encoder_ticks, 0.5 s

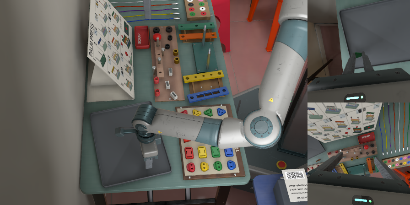R joints 90 4 -100 84 -89 80 -101, 596 85 977, 0 0 -100, 0 -100 0, 128. L joints -1 61 -6 87 60 -82 31, 434 642 764, 1 1 -100, 51 -86 0, 25. Torso joints 785. Camera 170 1288 2029, 21 -57 -80, -95 -32 -2
3072,2094,912,2998,1036,2960,904,128,2033,2737,1983,3041,2731,1117,2405,25,785

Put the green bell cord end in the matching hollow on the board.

3072,2094,912,2998,1036,2960,904,128,1787,2840,2030,3283,2758,1223,2168,21,785
